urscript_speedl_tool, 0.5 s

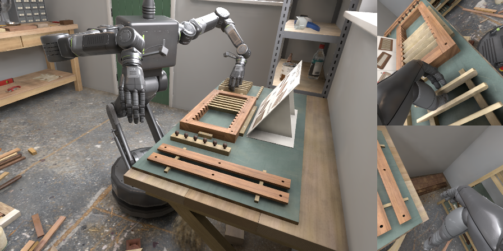R -139 346 735, 0 100 0, 20 0 -98, 96, tips 15 -12 123, 21 106 124, 4 106 125, -13 107 122, -28 104 102. L 291 505 1450, 2 100 7, 40 -7 91, 16, tips 15 -31 124, 24 -62 125, 6 -62 125, -10 -40 66, -22 -39 60. Base. Camera 1333, 2 47 88, 100 -5 0

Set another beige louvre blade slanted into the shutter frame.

speedl(in_tool([0.000, 0.000, 0.000, 0.00, 0.00, 0.00]), a=5) # right
rq_move(0) # right
set_thumb([0.000, 0.000, 0.000]) # right
set_index([0.000, 0.000, 0.000]) # right
set_middle([0.000, 0.000, 0.000]) # right
set_ring([0.000, 0.000, 0.000]) # right
set_little([0.000, 0.000, 0.000]) # right
speedl(in_tool([0.000, -0.001, 0.001, 0.00, 0.00, 0.00]), a=5) # left
rq_move(254) # left
set_thumb([0.000, -0.012, 0.000]) # left
set_index([0.000, 0.015, 0.000]) # left
set_middle([0.000, 0.016, 0.001]) # left
set_ring([0.000, 0.000, 0.000]) # left
set_little([0.000, 0.000, 0.000]) # left
set_base([0.000, 0.000, 0.000])
